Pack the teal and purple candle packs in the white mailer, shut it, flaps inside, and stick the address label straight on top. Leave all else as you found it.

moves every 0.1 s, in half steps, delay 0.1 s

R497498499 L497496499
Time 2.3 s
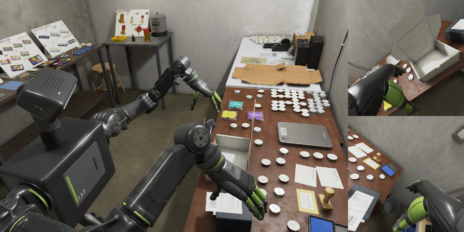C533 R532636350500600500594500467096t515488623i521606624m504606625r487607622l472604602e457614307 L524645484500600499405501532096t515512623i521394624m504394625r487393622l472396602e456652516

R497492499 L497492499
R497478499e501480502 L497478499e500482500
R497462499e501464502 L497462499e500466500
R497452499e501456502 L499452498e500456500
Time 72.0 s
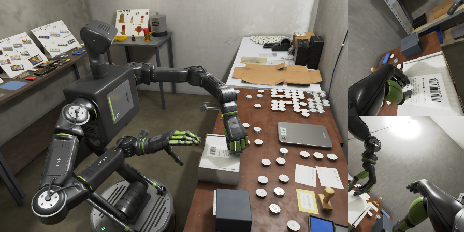C533 R503644410582551474553415502096t515488623i521606624m504606625r488607622l472604602e402645363 L547669442501600500478500598015t515468624i521438625m504438625r487438622l472436609e520629537

L454484515
L456502514
L469516510501500502500
L485524505
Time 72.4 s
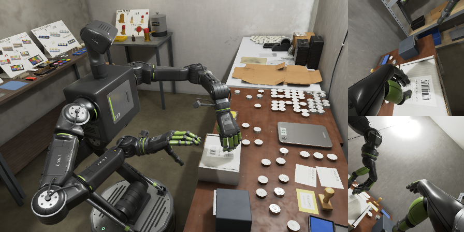C533 R503644410582550474553415502096t515488623i521606624m504606625r488607622l472604602e402645363 L539668444501600500478500598015t515468624i521438625m504438625r487438622l473436609e520629542

R500498500 L495526504
L499516503
L497510504
L499492503i499500501
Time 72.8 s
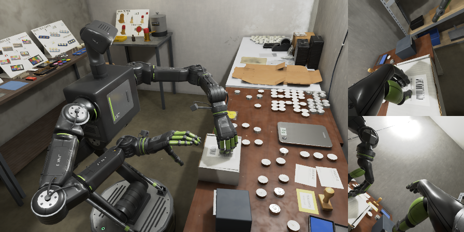C533 R503644410582550474553415502096t515488623i521606624m504606625r488607622l472604602e402645363 L538671444501600500478501598014t515468624i521438625m504439625r487438622l472436609e519630542

L500470504t500508501i499493501m499492501r500493500l500493500
L498446510500496500500t500519500i499481500m499483500r500486500l500482500
L494438520499488498500t500530500i500472500m500471500r500471500l500472499e501466517
L490448545500474500500t500535499i501465499m500465500r500469501l499471495e498462543
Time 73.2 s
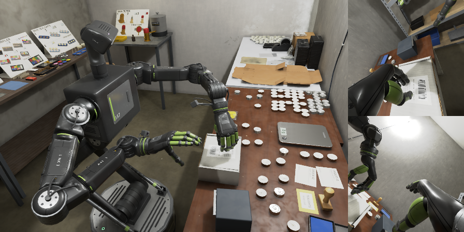C533 R503644410582551474553415502096t515488623i521606624m504606625r488607622l472604602e402645363 L537663446500600500476500597038t515479625i520426626m504427626r487428622l472424610e520626544

L488460568500462500500t500527498i501473498m500472499r500474501l500480494e493470559
L487468579500454500500t500516498m500484499r500483499
L485472580500452500500l500493496
L485474580500452500500
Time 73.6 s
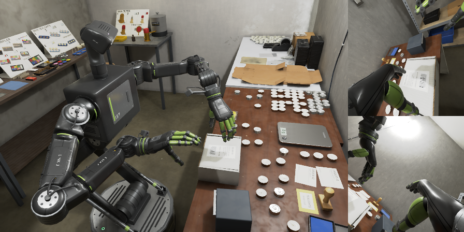C533 R503644410582550474553415502096t515488623i521606624m504606625r488607622l472604602e402645363 L535655460501600500448500585096t515511623i521395624m504394625r487396622l472400605e518620558

L485474580501452502500l500496498
L486474582501452502500r500499500
L488474581500452500500
L487474579503452501500
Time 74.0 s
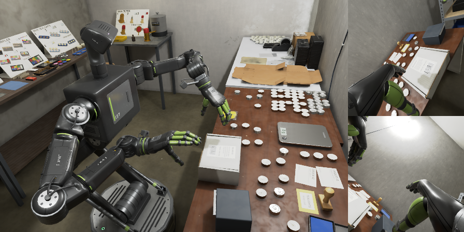C533 R503644410582551474553415502096t515488623i521606624m504606625r488607622l472604602e402645363 L532650478501600499421501561096t515512623i521394624m504394625r487393622l472396602e514617570

L487476575503454501500e481478535
L487480562503462501500
L490484545503474501500
L495490522501486502500
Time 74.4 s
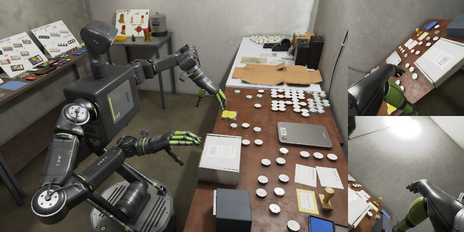C533 R503644410582551474553415502096t515488623i521606624m504606625r488607622l472604602e402645363 L530645493501600500406501533096t515512623i521394624m504394625r487393622l472395602e510614577

hold
hold
hold
hold
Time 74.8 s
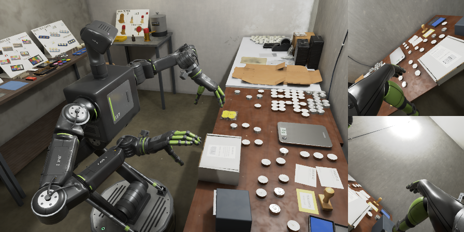C533 R503644410582551474553415502096t515488623i521606624m504606625r488607622l472604602e402645363 L530645494500600500404500530096t515512623i521394624m504394625r487393622l472395602e510614577

hold
R499498503
hold
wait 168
L502506477501500497500t500489501i500517501m500512500r500512500l500509505
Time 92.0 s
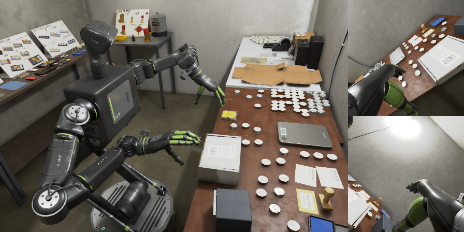C533 R503644410582551474553415502096t515488623i521606624m504606625r488607622l472604602e402645363 L530645494500600500405500530096t515512623i521394624m504394625r487393622l472395602e510614577

L507514450
L512520428499498498500t500485501i500514501m500512500r500511500l500509504
L517522414498498496500t500493500i500505500r500510500
L517526410500498496500t500494500m500505500r500504500l500505502e528504411
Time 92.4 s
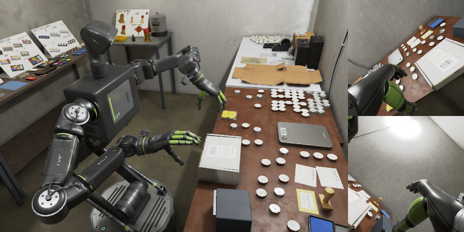C533 R503644410582551474553415502096t515488623i521606624m504606625r488607622l472604602e402645363 L532648482501600500404501529075t515499624i521411625m504406625r487406622l472406608e516615562

L517526410498498496500t500496500m500505500r500504500e521502410
L516524408497498495500i500501500m500501500r500502500
L514524409t500490500i500505500m500502500
L515526411498498496500t500499500i499500500m500502500
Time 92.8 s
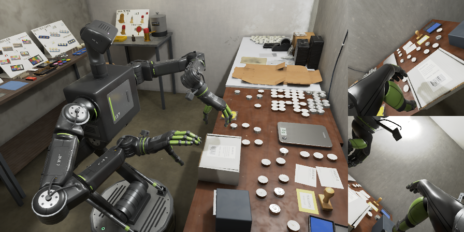C533 R503644410582551474553415502096t515488623i521606624m504606625r488607622l472604602e402645363 L536654461503600500404503528067t515494624i521413625m504410625r487411622l472410609e520616542

L515528420498496496500t500501500i500499500
L509538445498498496500i500497500
L505548473e499520479
L502546495
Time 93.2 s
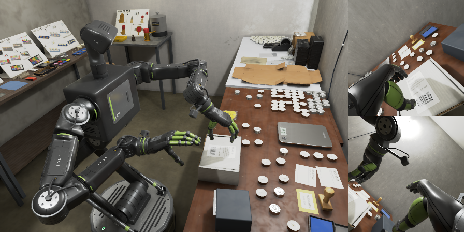C533 R503644410582551474553415502096t515488623i521606624m504606625r488607622l472604602e402645363 L538662446505600500404505526065t515493624i521413625m504413625r487412622l472410609e519620530

L501536502
R499498503 L499530503
L499524503
L497514504
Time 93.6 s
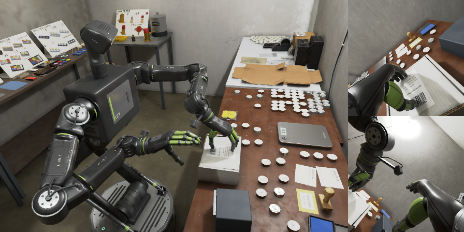C533 R503644410582551474553415502096t515488623i521606624m504606625r488607622l472604602e402645363 L539670446505600499404505526066t515494624i521413625m504413625r487412622l472410609e519624530

hold
L499510503
Lt501501500
hold
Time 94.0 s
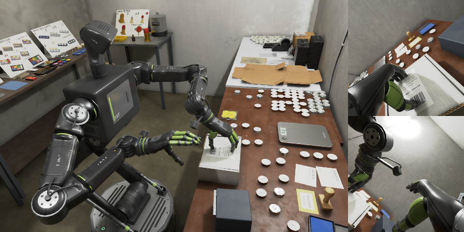C533 R503644410582551474553415502096t515488623i521606624m504606625r488607622l472604602e402645363 L539670445505600499404505526065t514493624i521413625m504413625r487412622l472410609e519624530

hold
hold
Lt502501501
Lm500499500
hold
hold
hold
hold
Lt503502500
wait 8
Lt503502500
hold
hold
hold
Lm500501500
hold
hold
Lt504501500
hold
hold
L496498502
L496480502
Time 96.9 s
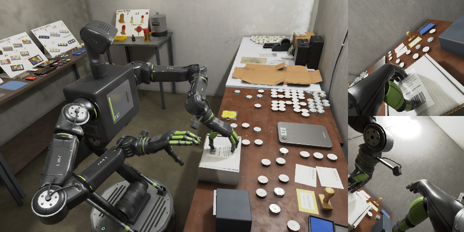C533 R503644410582551474553415502096t515488623i521606624m504606625r488607622l472604602e402645363 L539670446504600499404504526066t517494624i521413625m504413625r487412622l472410609e519624530

L498462501t501501500
L499450503t498499500
L498440505t497499500
L498430510t497501500i500498500m500497500r500498500l500498499e499462503
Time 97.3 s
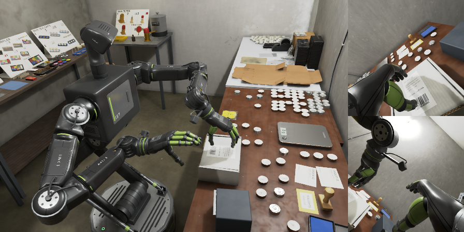C533 R503644410582551474553415502096t515488623i521606624m504606625r488607622l472604602e402645363 L538661446505600499404505526066t517494624i521413625m504413625r487412622l472410609e519619530

L492438530t498513500i500486500m500485500r500487500l500489495e500460522
L483452557t499518499i500484500m500481501r500482500
L475466578499500503500m500485500
L473476588502500504500i500494498r500493499l499493497
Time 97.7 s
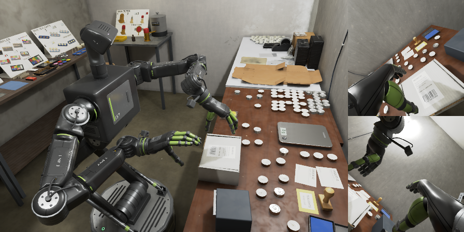C533 R503644410582551474553415502096t515488623i521606624m504606625r488607622l472604602e402645363 L535650456505600499404505526096t515510624i521397625m504395626r487395622l473402605e520613540

L474482590502500504500l499494497
L474482590502500504500
L472482591502500504500
L473482588502500504500
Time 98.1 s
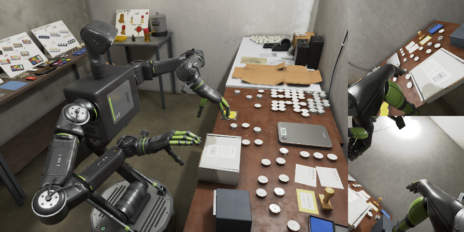C533 R503644410582551474553415502096t515488623i521606624m504606625r488607622l472604602e402645363 L530646476503600499404503526096t515512623i521398625m504394625r487394621l472396602e517613558

L473482588502500504500
L474482585502500504500e467492580
L478484570502500504500
L483488552
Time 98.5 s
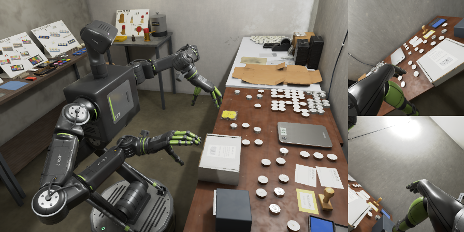C533 R503644410582550474553415502096t515488623i521606624m504606625r488607622l472604602e402645363 L525642494502600500404501526096t515512623i521398625m504394625r487394621l472396602e511612575

L489492532501500502500
hold
hold
hold
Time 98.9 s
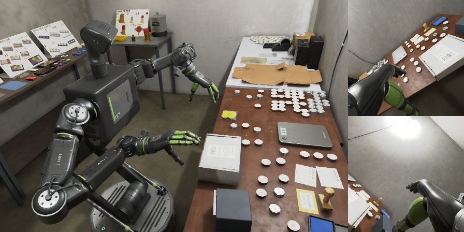C533 R503644410582551474553415502096t515488623i521606624m504606625r488607622l472604602e402645363 L524642498501600500404501526096t515512623i521398625m504394625r487394621l472396602e509612579

hold
hold
hold
hold
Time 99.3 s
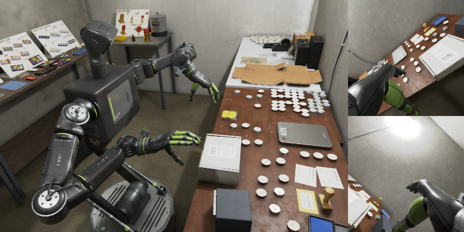C533 R503644410582551474553415502096t515488623i521606624m504606625r488607622l472604602e402645363 L524642498501600500404501526096t515512623i521398625m504394625r487394621l472396602e509612579

hold
hold
hold
hold
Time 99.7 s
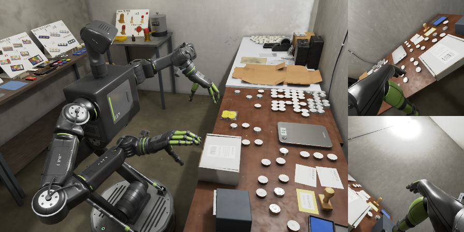C533 R503644410582551474553415502096t515488623i521606624m504606625r488607622l472604602e402645363 L524642498501600500404501526096t515512623i521398625m504394625r487394621l472396602e509612579

done
